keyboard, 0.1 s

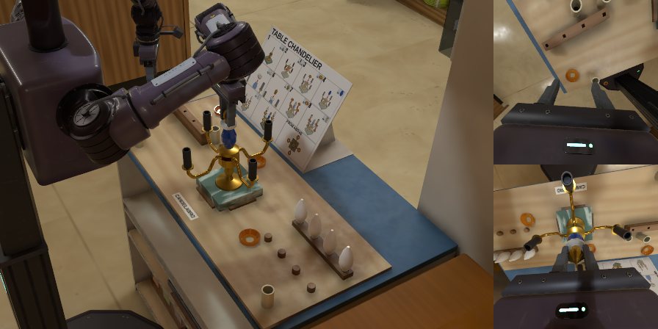R -40 963 1397, 0 100 0, -47 0 88, 27. L -274 1014 1683, 0 100 0, 1 0 -100, 63. Base. Camera 2022, 1 62 78, 100 -1 0

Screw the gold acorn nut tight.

R> d1 w1 e12 x27
